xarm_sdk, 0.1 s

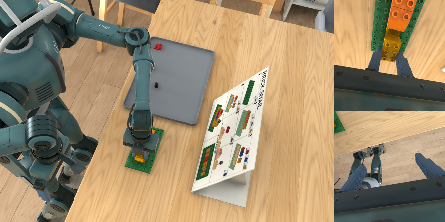R 325 -354 326, 0 0 -100, 0 -100 0, 110. L 465 -84 61, 0 -1 -100, 100 2 0, 31. Base. Camera 645 -718 1241, -10 58 -81, 96 28 8
right.set_servo_cartesian([324.8, -354.1, 325.8, -180.0, 0.0, 0.0])
right.set_gripper_position(850)
left.set_servo_cartesian([465.4, -83.6, 60.9, 179.7, 0.4, 91.1])
left.set_gripper_position(238)
base.move(0.0, 0.0, 0.0)

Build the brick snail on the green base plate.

right.set_servo_cartesian([325.0, -354.1, 325.6, -180.0, 0.0, 0.0])
left.set_servo_cartesian([465.7, -83.7, 60.9, 179.7, 0.4, 91.1])
left.set_gripper_position(361)
base.move(-0.1, 0.1, 0.0)
